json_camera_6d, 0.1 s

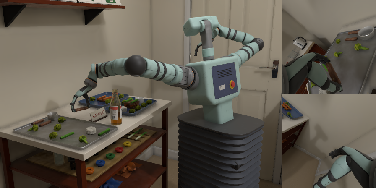R 427 -274 1970, 2 97 25, -67 -17 72, 81, tips 13 -10 103, 18 89 104, 3 90 105. L -299 70 1394, 2 97 24, 75 -17 64, 69, tips 13 0 104, 20 -82 106, 5 -82 105. Base. Camera 508, -2 -97 -25
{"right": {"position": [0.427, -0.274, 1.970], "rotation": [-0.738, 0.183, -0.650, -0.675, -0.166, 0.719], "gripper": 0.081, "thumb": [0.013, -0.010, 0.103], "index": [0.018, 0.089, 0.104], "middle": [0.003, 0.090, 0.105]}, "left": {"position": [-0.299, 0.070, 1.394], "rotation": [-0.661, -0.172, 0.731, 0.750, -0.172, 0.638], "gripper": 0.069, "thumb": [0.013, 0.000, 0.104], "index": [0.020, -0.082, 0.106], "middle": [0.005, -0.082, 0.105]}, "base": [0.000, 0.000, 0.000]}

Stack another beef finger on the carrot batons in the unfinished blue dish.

{"right": {"position": [0.427, -0.274, 1.970], "rotation": [-0.738, 0.182, -0.650, -0.675, -0.168, 0.719], "gripper": 0.081, "thumb": [0.013, -0.010, 0.103], "index": [0.018, 0.089, 0.104], "middle": [0.003, 0.090, 0.105]}, "left": {"position": [-0.290, 0.054, 1.455], "rotation": [-0.513, -0.208, 0.833, 0.858, -0.148, 0.492], "gripper": 0.054, "thumb": [0.013, -0.007, 0.105], "index": [0.020, -0.080, 0.106], "middle": [0.005, -0.078, 0.105]}, "base": [0.000, 0.000, 0.000]}
